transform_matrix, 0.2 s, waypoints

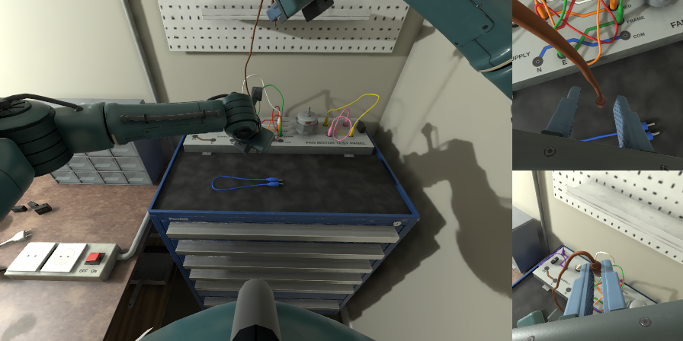R 618 -40 1360, 80 39 -45, 56 -74 36, 11. L 606 1 1059, 61 -15 -78, -47 -86 -20, 40. Base. Head 0 43. Camera 112 0 1424, 73 0 -68, 0 -100 0
right matrix: 0.198 0.561 0.804 0.618 0.545 -0.745 0.385 -0.040 0.814 0.362 -0.454 1.360; gripper: 0.011
left matrix: 0.638 -0.469 0.611 0.606 -0.486 -0.861 -0.152 0.001 0.597 -0.200 -0.777 1.059; gripper: 0.040
base: 0.000 0.000 0.000
head: -0.001 0.752

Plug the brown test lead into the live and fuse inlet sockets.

right matrix: 0.198 0.561 0.804 0.619 0.545 -0.745 0.385 -0.040 0.815 0.362 -0.454 1.359; gripper: 0.000
left matrix: 0.638 -0.468 0.611 0.606 -0.485 -0.861 -0.152 0.001 0.597 -0.199 -0.777 1.059; gripper: 0.000
